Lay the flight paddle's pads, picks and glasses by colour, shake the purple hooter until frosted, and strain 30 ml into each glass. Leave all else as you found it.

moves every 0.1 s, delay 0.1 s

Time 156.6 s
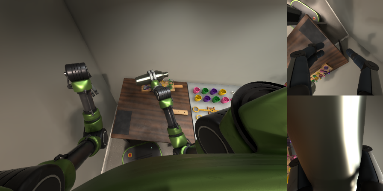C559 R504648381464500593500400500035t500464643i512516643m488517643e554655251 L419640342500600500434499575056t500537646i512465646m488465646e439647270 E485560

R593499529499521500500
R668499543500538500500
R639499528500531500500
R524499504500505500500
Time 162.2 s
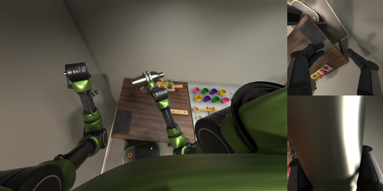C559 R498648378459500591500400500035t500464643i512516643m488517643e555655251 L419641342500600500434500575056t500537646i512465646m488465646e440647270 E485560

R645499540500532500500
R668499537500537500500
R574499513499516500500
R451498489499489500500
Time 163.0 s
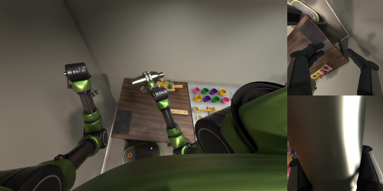C559 R503648380463500593500400500035t500464643i512516643m488517643e555655251 L419641342500600500434499575056t500537646i512465646m488465646e439647270 E485560

R646499540499532500500
R668499537499537500500m500471487
R574499513499516500500
R450498489500490500500
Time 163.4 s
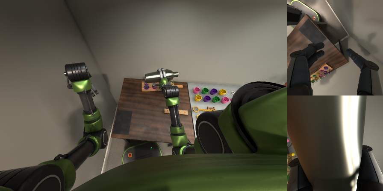C559 R536649389486500599500400500035t500464643i512516643m488517643e552655251 L419640342500600500434499575056t500537646i512465646m488465646e439647270 E485560

R355498461500468500500
R337497446500463500500
R431498474500484499500
R549499516499511499500
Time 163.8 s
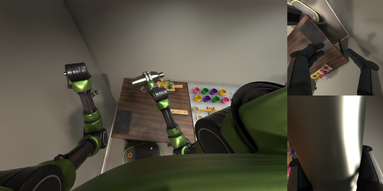C559 R498648378459500591500400500035t500464643i512516643m488517643e555655251 L419641342500600500434500575056t500537646i512465646m488465646e440647270 E485560

R645499541499532500500
R668499537499537500500
R574499513500516500500
R451499489500489500500
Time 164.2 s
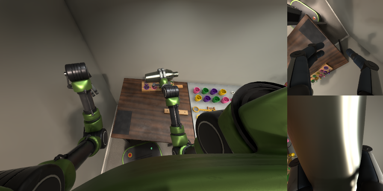C559 R536649389486500599500400500035t500464643i512516643m488517643e552655251 L419641342500600500434499575056t500537646i512465646m488465646e439647270 E485560

R355498461500468500500
R337498446499463500500
R430498474499484499500
R548498516499511500500
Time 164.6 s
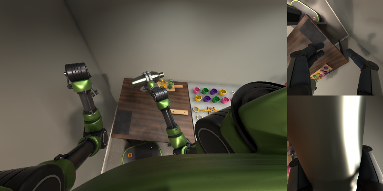C559 R498649378459500591500400500035t500464643i512516643m488517643e555655251 L419641342500600500434500575056t500537646i512465646m488465646e440647270 E485560

R645498541500533500500
R668499537500537500500
R574499513500516500500
R461499492499492500500
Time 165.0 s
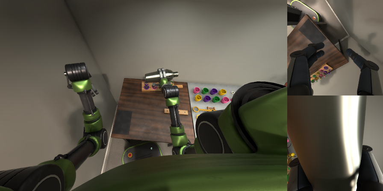C559 R536649389486500599500400500035t500464643i512516643m488517643e552655251 L419641342500600500434499575056t500537646i512465646m488465646e439647270 E485560

R416498485499483500500
R436498488
hold
R494498498500498500500
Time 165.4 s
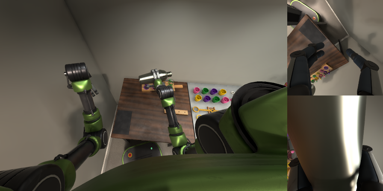C559 R517649386474501597500400501035t500464643i512516643m488517643e554655252 L419641342500600500434500575056t500537646i512465646m488465646e440647270 E485560

hold
hold
R439498474500485500500
R397498456500475500500
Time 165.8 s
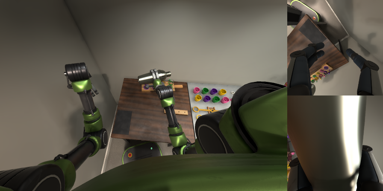C559 R516648385472500596500400500035t500464643i512516643m488517643e553655252 L419640342500600500434499575056t500537646i512465646m488465646e439647270 E485560

R450498478499488500500
R554499517499513499500
R645499540499533499500
R668500536500538500500
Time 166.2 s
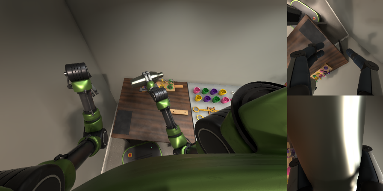C559 R508648382467500594500400500035t500464643i512516643m488517643e556655252 L419641343500600501434500575056t500537646i512465646m488465646e440647270 E485560

R574499513500517500500
R451499489500490500500
R355498461499468500500
R337498447499462500500
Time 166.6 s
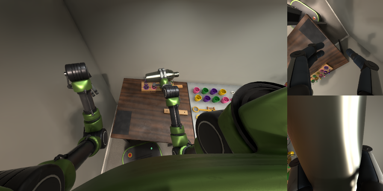C560 R524649387479500598500400500035t500464643i512516643m488517643e551655250 L418640342499600500434499575056t500537646i512465646m488465646e438647270 E485560

R430498474499483500500
R549499516500511500500
R645499540500533500500
R668499536500538500500
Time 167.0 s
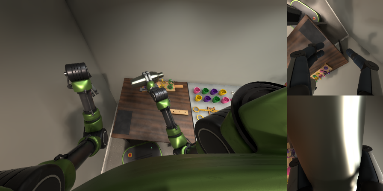C559 R509648382467500594500400500035t500464643i512516643m488517643e556655252 L419641343500600500434500575056t500537646i512465646m488465646e440647270 E485560

R574499513499516500500
R451499489499489500500
R355498461499467500500
R336498447500463499500
